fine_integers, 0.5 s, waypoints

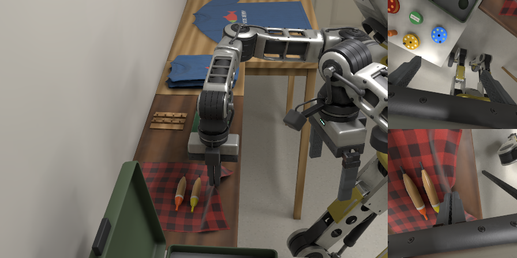R 471 -13 54, 0 0 -100, -95 33 0, 2. L 325 254 260, 0 0 -100, 0 -100 0, 110. Camera 668 869 808, -14 -82 -56, -98 20 -4
47062,-1317,5377,-18222,25578,-35,200,32517,25410,25963,31410,-3,2,11000

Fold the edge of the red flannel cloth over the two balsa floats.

51791,-2944,7197,-18229,25596,-15,341,32517,25406,25957,31410,-7,2,11000
